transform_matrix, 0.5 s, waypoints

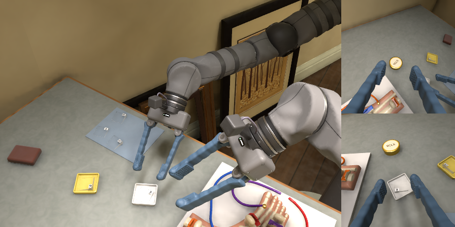R 725 167 77, 35 71 -61, 90 -44 0, 49. L 654 321 239, 77 13 -62, 17 -99 0, 50. Camera 681 645 753, -1 -71 -71, -100 2 0
right matrix: 0.269 0.897 0.352 0.725 0.548 -0.443 0.709 0.167 0.792 0.002 -0.611 0.077; gripper: 0.049
left matrix: 0.615 0.168 0.771 0.654 0.103 -0.986 0.132 0.321 0.782 -0.002 -0.623 0.239; gripper: 0.050

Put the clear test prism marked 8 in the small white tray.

right matrix: 0.269 0.899 0.347 0.678 0.547 -0.439 0.713 0.099 0.793 -0.002 -0.609 0.129
left matrix: 0.615 0.169 0.770 0.653 0.103 -0.986 0.134 0.321 0.782 -0.003 -0.623 0.239
